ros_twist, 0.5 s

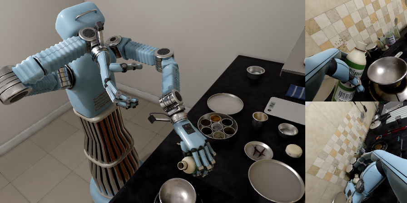R 499 -154 1342, 79 56 -26, 45 -80 -39, 108, tips 16 23 126, 25 155 127, 7 155 127, -11 156 122, -28 156 103. L 701 -157 1059, 2 -21 -98, -93 36 -9, 42, tips 16 -62 128, 24 -117 128, 6 -123 127, -12 -126 123, -28 -120 106. Camera 935 -594 1730, -52 61 -60, 80 59 -10

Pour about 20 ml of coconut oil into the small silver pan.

right_twist: {linear: {x: 0.000, y: 0.000, z: 0.000}, angular: {x: 0.00, y: 0.00, z: 0.00}}
right_gripper: {position: 0.108}
right_thumb: {thumb_x: 0.000, thumb_y: 0.000, thumb_z: 0.000}
right_index: {index_x: 0.000, index_y: 0.000, index_z: 0.000}
right_middle: {middle_x: 0.000, middle_y: 0.000, middle_z: 0.000}
right_ring: {ring_x: 0.000, ring_y: 0.000, ring_z: 0.000}
right_little: {little_x: 0.000, little_y: 0.000, little_z: 0.000}
left_twist: {linear: {x: 0.003, y: 0.010, z: -0.031}, angular: {x: 0.53, y: -0.14, z: 0.00}}
left_gripper: {position: 0.027}
left_thumb: {thumb_x: 0.000, thumb_y: 0.000, thumb_z: 0.000}
left_index: {index_x: 0.000, index_y: 0.000, index_z: 0.000}
left_middle: {middle_x: 0.000, middle_y: 0.000, middle_z: 0.000}
left_ring: {ring_x: 0.000, ring_y: 0.000, ring_z: 0.000}
left_little: {little_x: 0.000, little_y: 0.000, little_z: 0.000}
